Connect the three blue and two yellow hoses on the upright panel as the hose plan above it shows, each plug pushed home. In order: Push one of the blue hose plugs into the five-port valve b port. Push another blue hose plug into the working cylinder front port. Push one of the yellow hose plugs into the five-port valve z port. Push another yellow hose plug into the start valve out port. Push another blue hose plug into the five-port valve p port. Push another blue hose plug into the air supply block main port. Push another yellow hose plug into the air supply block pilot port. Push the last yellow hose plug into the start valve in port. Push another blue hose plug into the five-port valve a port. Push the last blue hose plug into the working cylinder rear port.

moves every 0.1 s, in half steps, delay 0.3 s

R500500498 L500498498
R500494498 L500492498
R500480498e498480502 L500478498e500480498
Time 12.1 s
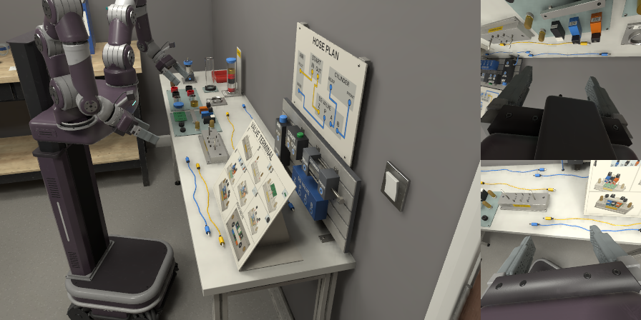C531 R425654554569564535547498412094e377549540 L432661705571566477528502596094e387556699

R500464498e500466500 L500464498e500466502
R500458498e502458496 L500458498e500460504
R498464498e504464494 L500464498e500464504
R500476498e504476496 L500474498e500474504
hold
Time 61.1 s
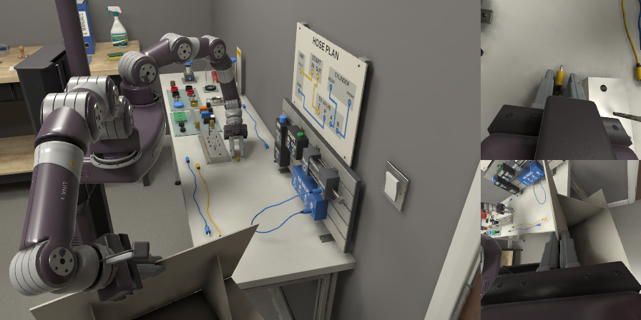C531 R464633382548562562539549422007e426572409 L496706603509568427401500488027e472602628

hold
hold
hold
hold
L498500502
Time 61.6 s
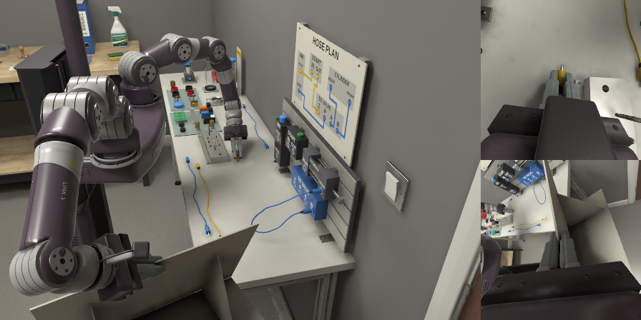C531 R464633382548562562539549422007e426572409 L496707603509568427401500487013e472603628

hold
hold
hold
L498476502
L498448500
L501424492
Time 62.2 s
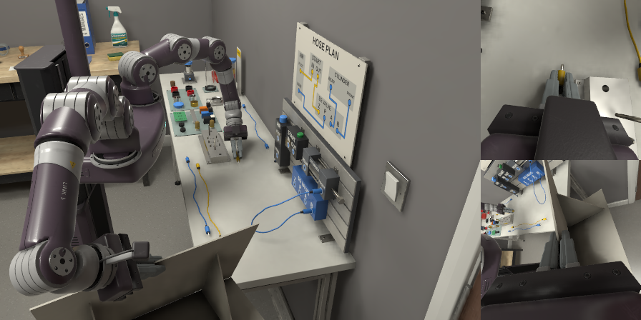C531 R464633382548562562539549422007e426572409 L496707603510568427401500487013e472603628

L504414478500498500500
L515428454498480500500
L523452431498462500500
L528470416498452500500
L529476406498448498500
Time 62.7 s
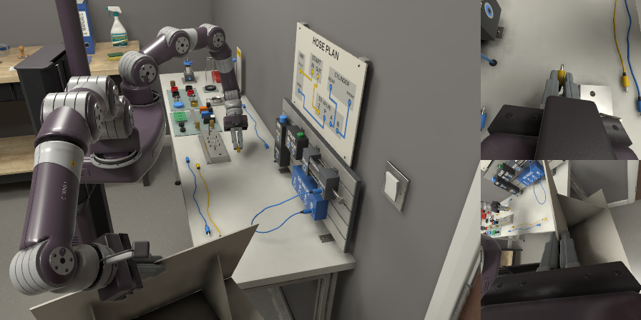C531 R464633382548562562538548421007e426572409 L497693601511569428401500486013e471589626

L528482403498448498500
L528486403498448500500
L528490403498448500500
L528492405498450500500
Re500504498 L526496405500450500500e529500353
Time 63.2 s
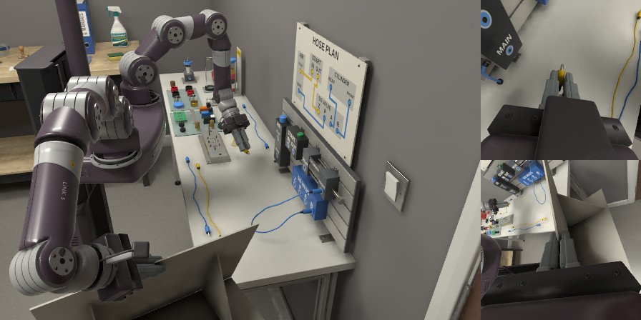C531 R464633382548562562538548421007e426572409 L504684578539568439416500446013e474576610

L526498405500448498500
L524500405500448498500
L523498407500448498500
L521500406500448498500
L522500404500448500500
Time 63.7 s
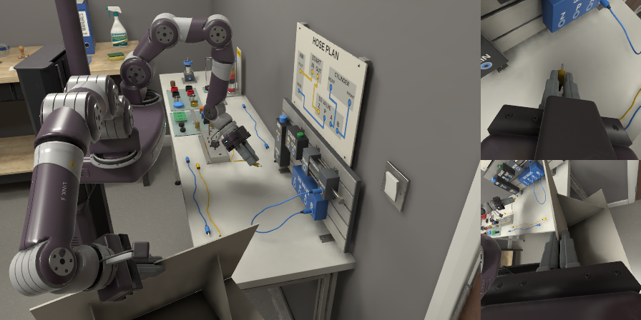C531 R464633382548562562538548421007e426572409 L512683552562569463450500414013e481574574

L520500404500448500500
L519504406498448500500
L518510424498452500500
L518514457498460502500
L521518516498476502500
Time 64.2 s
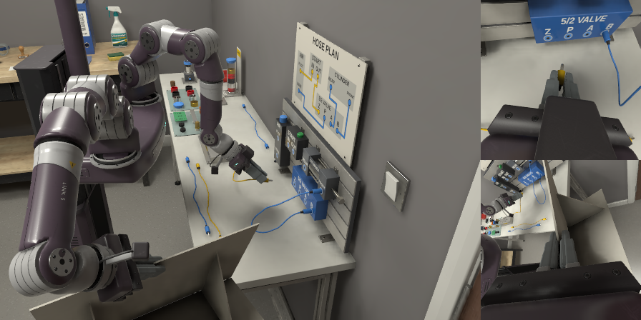C531 R464633382548562562538548421007e426572409 L519684527573568497495501400013e470575534

L525522572
L529524587
L533524575
L536520547
L534516523
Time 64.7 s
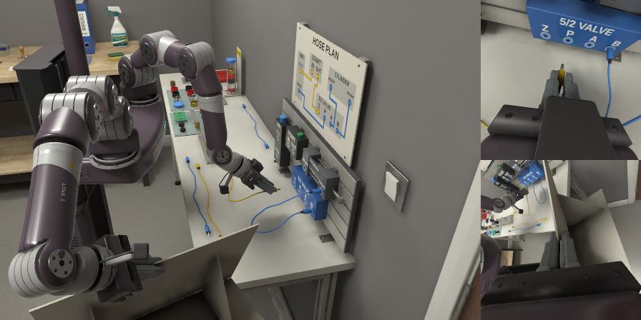C531 R464634382548562562539549422007e426572410 L525688523570569518524500403013e470582526

L521508508
hold
hold
hold
hold
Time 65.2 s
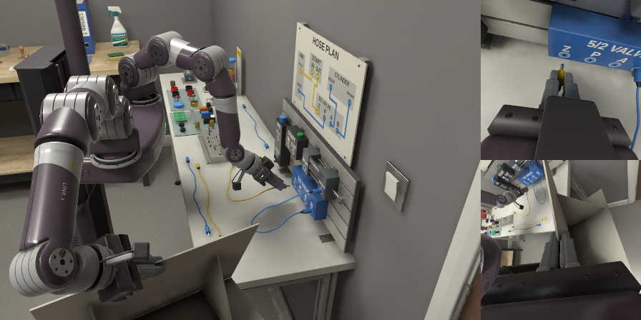C531 R464634382548562562538549422007e426572409 L534694534570569518524500403013e477587534

hold
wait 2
L496498501
hold
L498498502
hold
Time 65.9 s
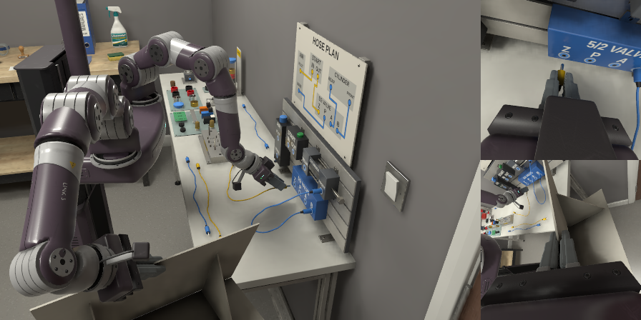C531 R464634382548562562539549422007e426572409 L534694534571569517524500403013e477587534

L504496503
L513492506500500498500
L519492508501500496500
L517496507
L513498506
L511498506
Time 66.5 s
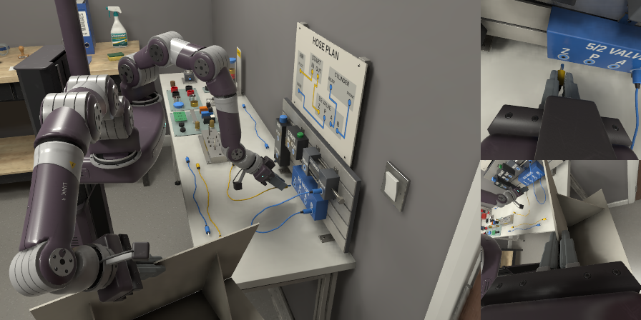C531 R464633382548562562539549422007e426572409 L535693534571568517524500403013e478587535

L511496504
L515496505
L515496505
hold
hold
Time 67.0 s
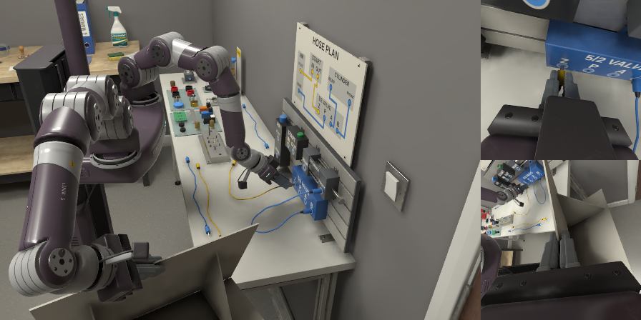C531 R464633382548562562539549422007e426572409 L539693535571568518524500403013e479587536

L515496507
L521496508
L527496509
L531496510
hold
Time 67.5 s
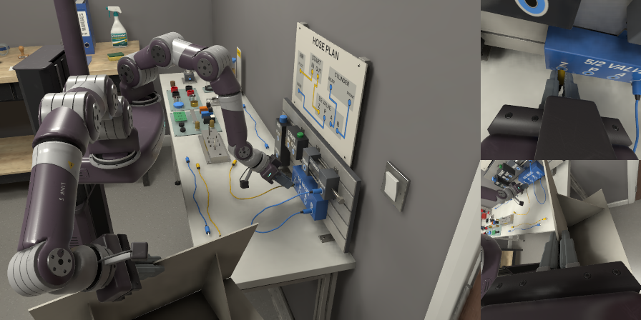C531 R463633382548562562539549422007e426572409 L540693536571569517523500403013e480587537

hold
hold
L515496505
L508496503
L500496502
L494498501
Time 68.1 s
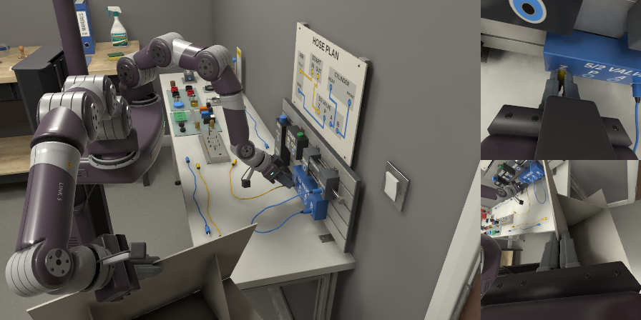C531 R463633382548562562539548422007e426572410 L541693536570569517523500403013e481588538

L494498501500500498500
hold
hold
L496498501500500500514
L500498502
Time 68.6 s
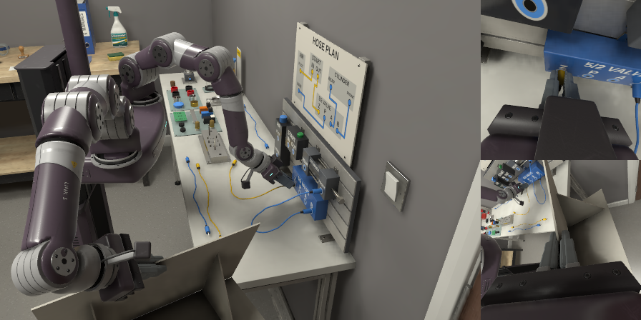C531 R464633382548562562539549422007e426572410 L541693536571568518524500403013e480588537

hold
hold
hold
hold
hold
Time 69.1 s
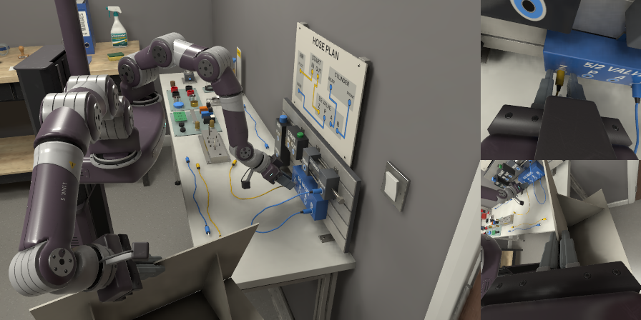C531 R464633382548562562539549422007e426572409 L541693536571568518524500403027e480588537

L480480498
L458464494500498500500
L435458500500488500500
L423460512500476500500
L422472538500466500500
L427484568500458500500
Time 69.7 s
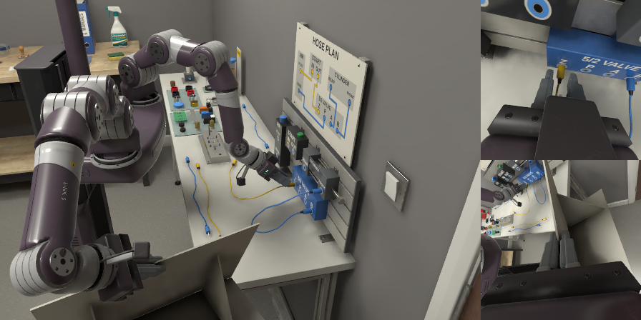C531 R464633382548562562539549422007e426572409 L536688535571568519525500403027e478584536

L435494590500454500500
L440498603502450500500
L444502608502450500500
L437508608500450502500
L435514602500452500500
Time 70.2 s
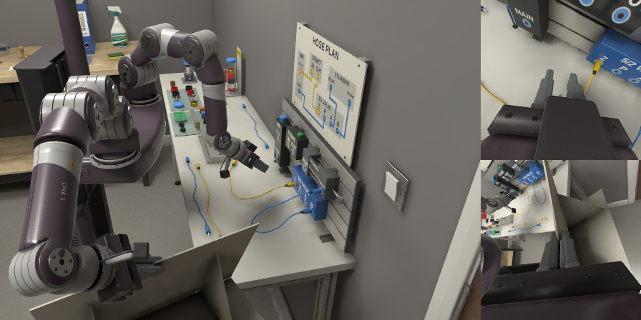C531 R464633382548562562539549422007e426572409 L517683550561568541556499417027e471575533

L433520600502452500500
L430526595502452500500
L429528587500454500500
L441524568500464500500
L456518549500474502500
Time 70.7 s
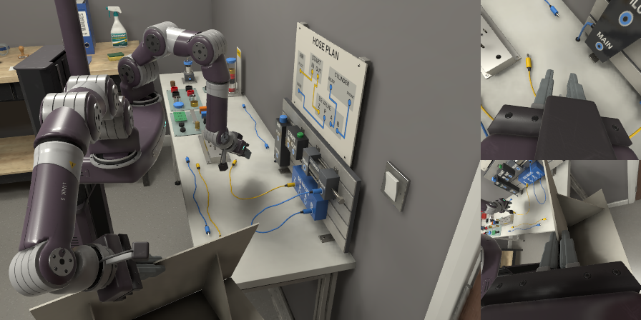C531 R464633382548562562539549422007e426572409 L501686577537568563586500450027e476577541

L475508526502486502500
hold
hold
L502516513498498498500
L504532521
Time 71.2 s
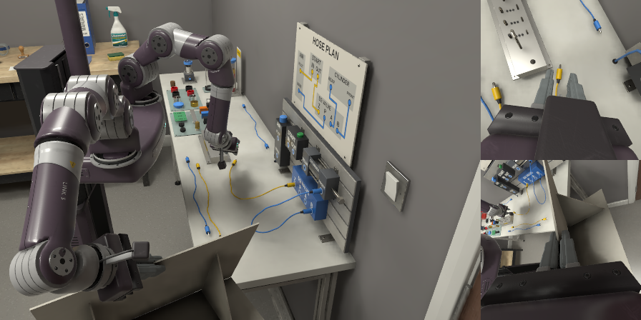C531 R464633382548562562539549422007e426572409 L490691590520568571596501472027e480583548

L506540523498498500500
L506542521500498500500
L503538517
L500528510
L499514506
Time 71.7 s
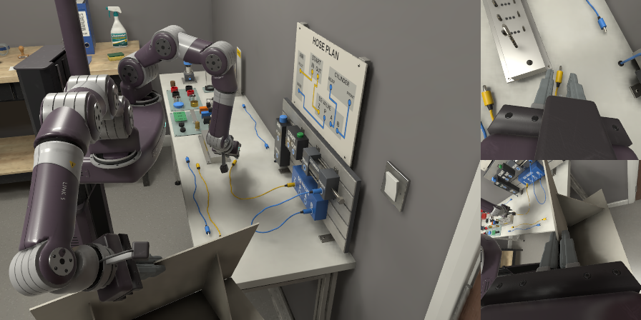C531 R464633382548562562539549421007e426572409 L491698594519568571596500474027e483588551

hold
L498500502
hold
hold
L499508506
L500516510498500500500
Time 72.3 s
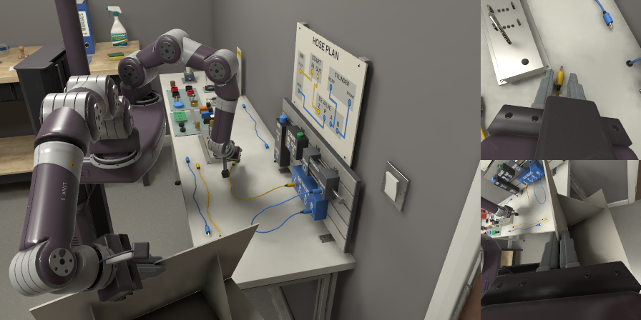C531 R464633382548562562539549422007e426572409 L492703595519568571597500474027e484595553

L501518508
L499514504
hold
L498502502
hold
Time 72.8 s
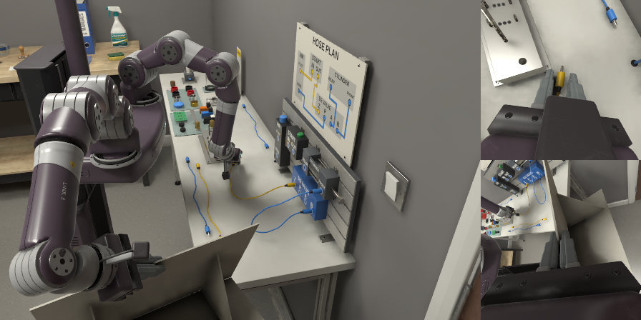C531 R464633382548562562539549422007e426572409 L492706597519568570597500474027e485597554

L498500502500500500473
hold
hold
hold
hold
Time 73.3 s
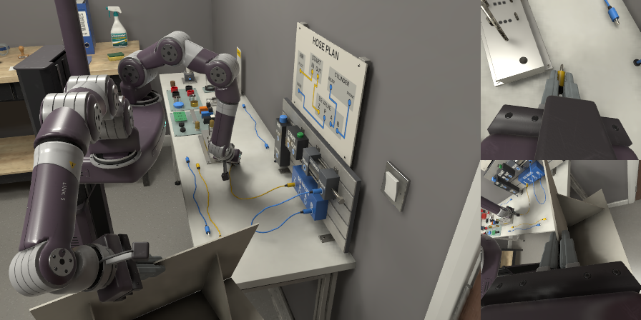C531 R464633382548562562539549422007e426572409 L492707596519568571597500474013e485598554

hold
L500476502
L502448500
L503424494
L509410485500504500500
L523420462500522500500
L540438438502540500500
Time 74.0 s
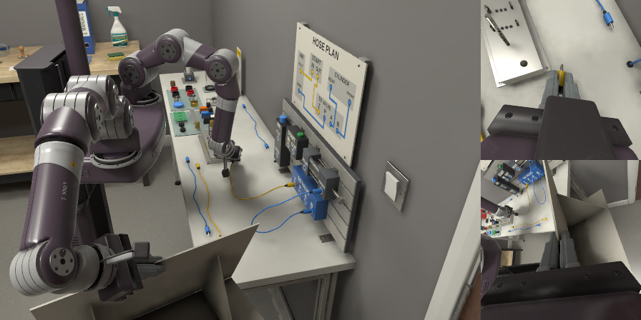C531 R464633382548562562539549422007e426572409 L492702596520569570596500473013e484593554

L549450424502548500500
L554454416500550500500
L555456412500550500500
L555458412500552500500
L552458414498552500500
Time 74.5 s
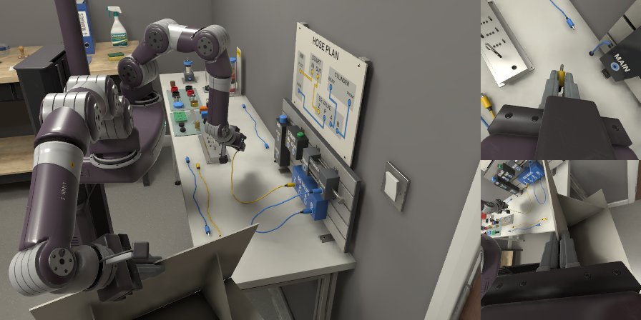C531 R464634382548562562539549422007e426572409 L500683583536568563587500450013e477574547

L553456412498552500500
L551456410498552500500
L553456410498550500500
L553464424500544500500
L551476444500534500500
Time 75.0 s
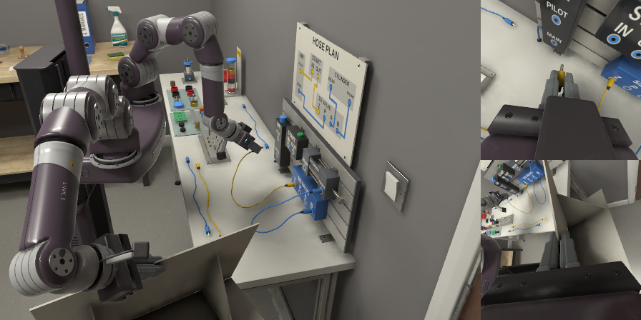C531 R464633382548562562539549422007e426572409 L515672560561569540555500416013e469564542

L547494474498520500500
L541508497
L525508507
hold
hold
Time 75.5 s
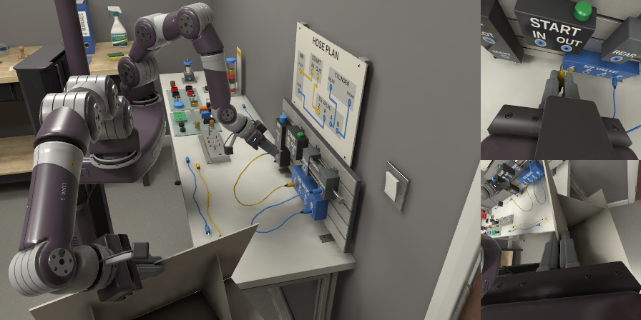C531 R464633382548562562539549422007e426572409 L529665542570569517524500403013e468560543

hold
hold
L499500504
hold
L497500504
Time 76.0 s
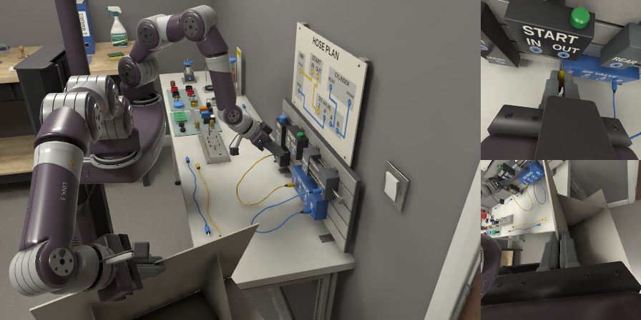C531 R464633382548562562539549422007e426572409 L532666542571569517523499403013e470561544

hold
hold
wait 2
L509496506
L519492508
L519494508
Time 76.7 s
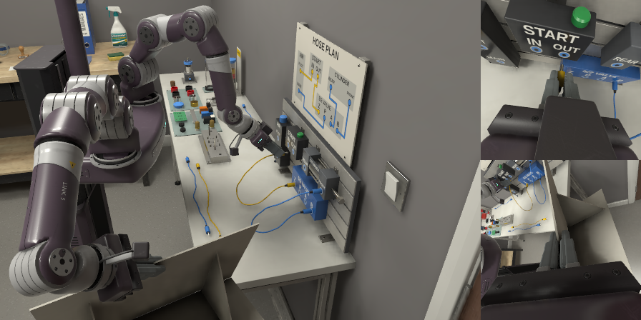C531 R464633382548562562539549422007e426572409 L532666543570569517523499403013e470561544

L515496505502502498500
L511498504
L511498506500500500500
L511498506
L513496506
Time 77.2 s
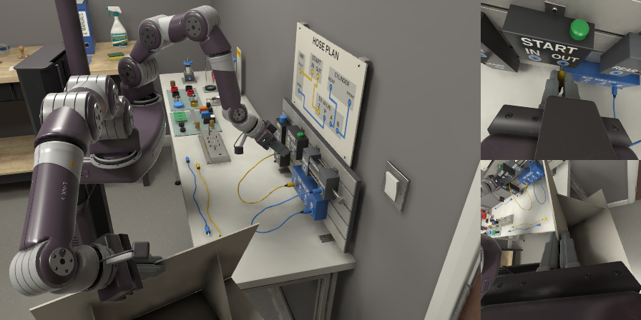C531 R464633382548562562539549422007e426572409 L536666544571569517523500403013e471562546

hold
hold
hold
hold
L511496506
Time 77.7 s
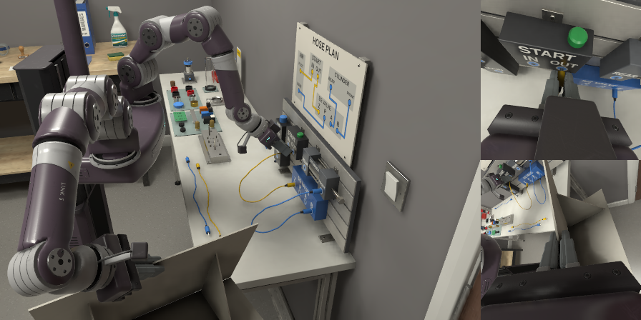C531 R463633382548562562539549422007e426572409 L538666544570569517523500403013e473562547

L519496508
L525496509
L528496511
L526496511
hold
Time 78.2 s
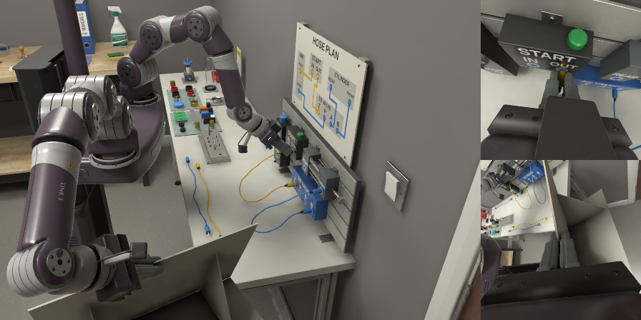C531 R463633382548562562539548422007e426572409 L539666544569570516522500403013e473562547

hold
hold
L513496506
L505496505
L500496502
L494498501
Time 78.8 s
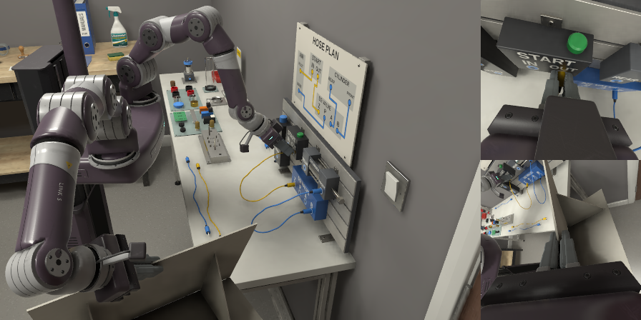C531 R463633382548562562539548422007e426572410 L540666545569571516522500403013e474562548

hold
L493498503500500500500
hold
hold
L495498503500500500514
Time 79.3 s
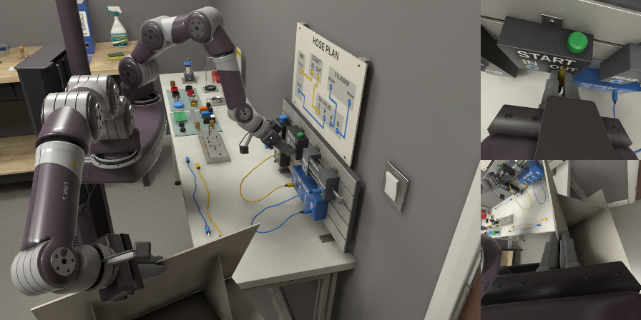C531 R464633382548562562539549422007e426572410 L540666545571569517523500403013e473562547

L497498504
L500498502
hold
hold
hold
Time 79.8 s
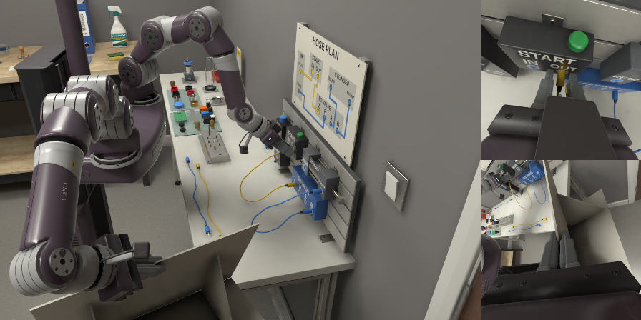C531 R464633382548562562539549422007e426572409 L540666545570569517523500403027e473562547

L497498504
hold
hold
hold
L482482499
L462466495500502500500
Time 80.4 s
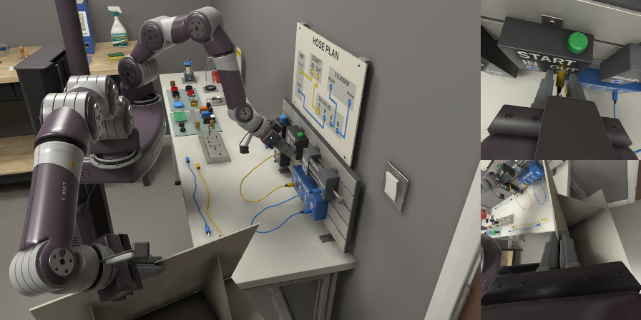C531 R464633382548562562539549422007e426572409 L540666545570569517523500403027e473563547

L442458495500506500500
L430458503500512500500
L427466529500520500500
L433478557500526500500
L449490580500530500500
L463496593500532500500
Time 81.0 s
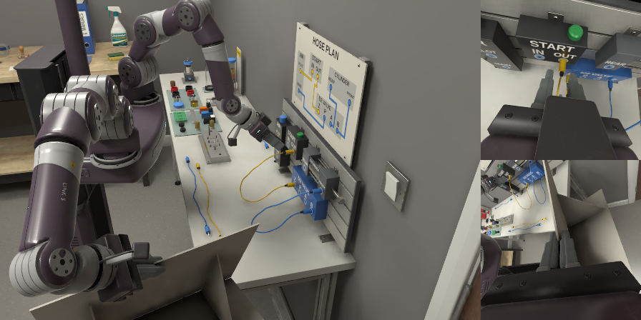C531 R464634382548562562539549422007e426572409 L529658544571569513518500402027e465554548

L468500598500530500500
L470500598500528500500
L472500599500528500500
L474502599502528500500
L476506599502528500500
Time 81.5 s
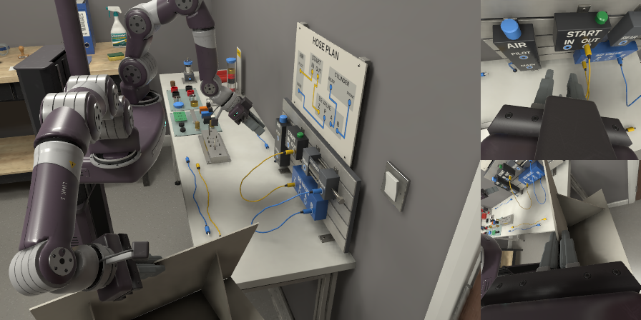C531 R464633382548562562539549422007e426572409 L516655564572569493491500400027e460548570

L482514598500530500500
L493526594500530500500
L501538592502530500500
L511550585502530500500
L518558581500528500500
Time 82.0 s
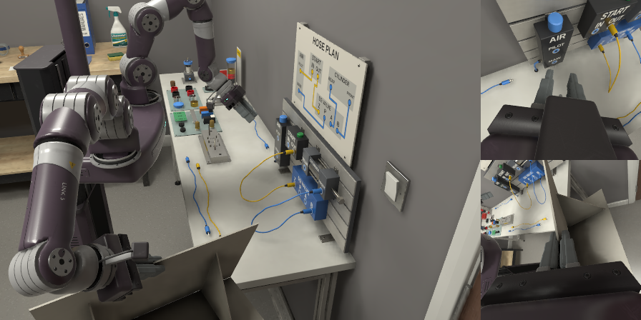C531 R464633382548562562539549422007e426572409 L510656589568568474464500407027e458549598

L522560577500526500500
L523560575502528500500
L525562576502528498500
L525562576500526498500
L523560571500526500500
